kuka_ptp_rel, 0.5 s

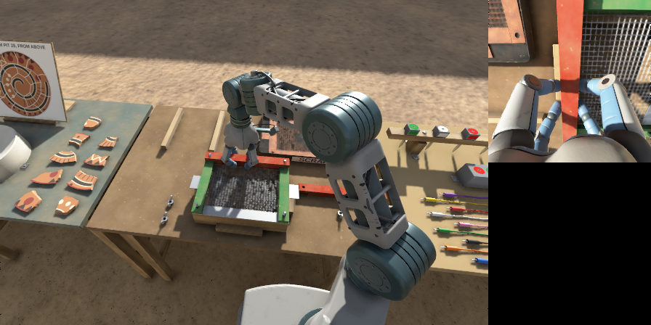R joints 25 -71 36 76 0 68 -91, 531 265 84, 0 0 -100, -74 67 0, 42, tips 0 -30 157, 31 0 157, 0 31 157, -30 0 157. Torso joints 519. Base. Head 9 50. Camera 16 175 687, 64 10 -77, 16 -99 0

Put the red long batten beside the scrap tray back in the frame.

PTP_REL {A1 0.01, A2 0.06, A3 0.15, A4 0.04, A5 -0.01, A6 -0.18, A7 -0.06}
GRIP(63.7)
SET_thumb({thumb_x 0.0, thumb_y -18.4, thumb_z 2.8})
SET_index({index_x 22.4, index_y 0.0, index_z 4.9})
SET_middle({middle_x -0.5, middle_y 21.9, middle_z 4.3})
SET_ring({ring_x -21.8, ring_y 0.0, ring_z 4.3})
